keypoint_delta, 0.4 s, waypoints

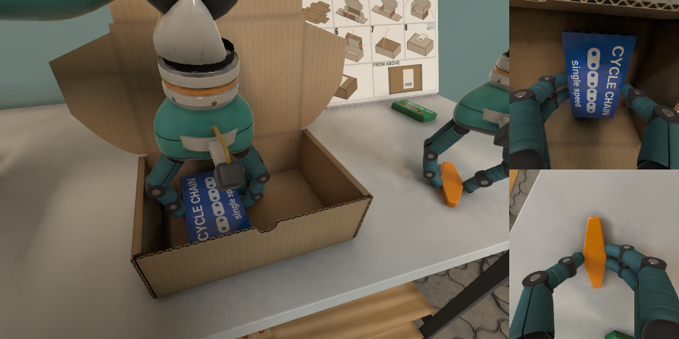R 310 249 285, 1 100 1, -88 1 48, 26, tips 0 -21 145, 12 21 146, -12 22 147. L -52 222 215, -6 99 12, -95 -2 -32, 65, tips 0 43 145, 12 -39 147, -12 -39 147. Base. Head -8 39. Camera 1046, 0 63 78, 100 0 0

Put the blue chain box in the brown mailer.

R500502500488500506514500492t500514495i500490497m500489497 L498522502515500506486499496t500486499i500512499m500512499
